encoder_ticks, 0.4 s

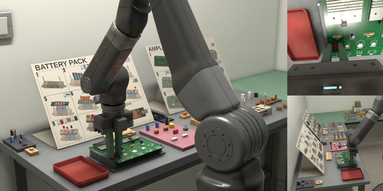R joints 3 39 102 0 39 8, 475 -87 33, 0 0 -100, -20 -98 0, 17. Torso joints 434. Base. Camera -312 769 529, 60 -76 -27, -79 -62 -1
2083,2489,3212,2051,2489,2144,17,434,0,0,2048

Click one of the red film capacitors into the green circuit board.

2082,2490,3212,2051,2488,2145,32,434,0,0,2048
